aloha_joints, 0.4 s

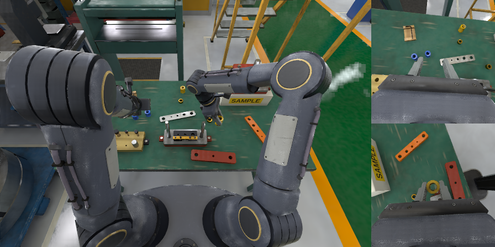R joints -9 48 19 91 -52 87 -22, 455 -155 183, -13 -49 -86, -97 26 0, 31. L joints -50 37 -59 121 -58 -11 63, 527 202 207, 67 0 -74, 0 -100 0, 52. Torso joints 582. Base. Head 0 56. Camera 44 0 763, 56 0 -83, 0 -100 0
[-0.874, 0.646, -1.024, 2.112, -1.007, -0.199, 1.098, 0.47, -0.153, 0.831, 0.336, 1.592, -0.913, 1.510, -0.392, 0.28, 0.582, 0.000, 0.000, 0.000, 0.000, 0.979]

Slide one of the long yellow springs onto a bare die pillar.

[-0.874, 0.646, -1.024, 2.112, -1.007, -0.198, 1.098, 0.47, -0.288, 0.887, 0.365, 1.471, -0.838, 1.626, -0.341, 0.00, 0.582, 0.000, 0.000, 0.000, -0.001, 0.979]
